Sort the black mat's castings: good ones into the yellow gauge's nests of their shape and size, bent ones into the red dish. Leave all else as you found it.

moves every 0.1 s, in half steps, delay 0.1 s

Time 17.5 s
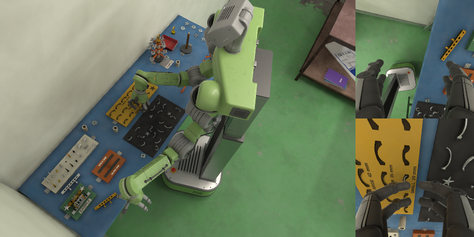C562 R478867461490598484588501453014t518485631i518515631m482515631r482485631e561817487 L478844322500600500408500538126t518574647i518426647m482426647r482574647e531800374

R577506503499514498500
R558508501499512498500
R538506501
R523504502500504500500
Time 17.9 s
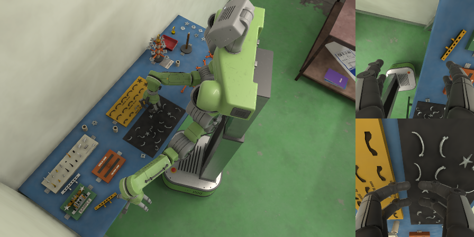C562 R492869461489598484584500445014t518485631i518515631m482515631r482485631e574817489 L478844322500600500408500538126t518574647i518426647m482426647r482574647e531800374

R512502501
hold
hold
hold
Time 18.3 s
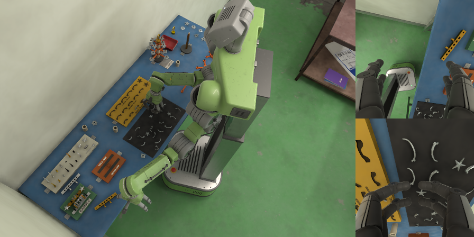C562 R494869461489598484583500444014t518485631i518515631m482515631r482485631e575817490 L478844322500600500408500538126t518574647i518426647m482426647r482574647e531800374

R501508502500498500500
R500518500
R502524499
R503524501
R501518502
